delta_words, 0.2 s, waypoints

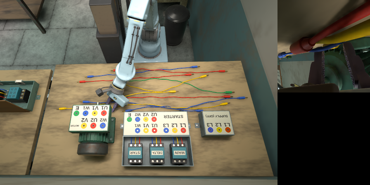R -178 760 264, -48 67 -56, 76 0 -65, 28. Base. Camera 779, -4 92 40, 100 4 0

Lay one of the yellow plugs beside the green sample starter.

R down 6 B500500500
